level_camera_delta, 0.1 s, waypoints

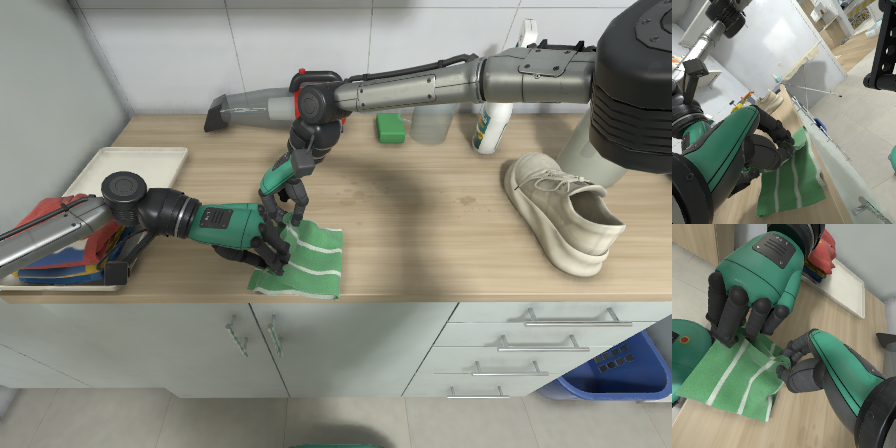R -72 430 380, 22 97 -11, -96 23 13, 0, tips 17 48 121, 23 59 125, 5 55 123, -10 43 56, -22 42 51. L -96 426 283, 48 88 2, -87 48 13, 0, tips 15 -41 124, 24 -52 125, 7 -52 124, -10 -43 56, -22 -41 51. Base. Head 0 46. Camera 1371, 0 76 65, 100 0 0

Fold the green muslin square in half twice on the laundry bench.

R491510500500500496500t501514493i499489495m500493497r500500500l500500500 L491511501498500494501t503477490i497512495m499510495r500500500l500500500 B500500500 E502500
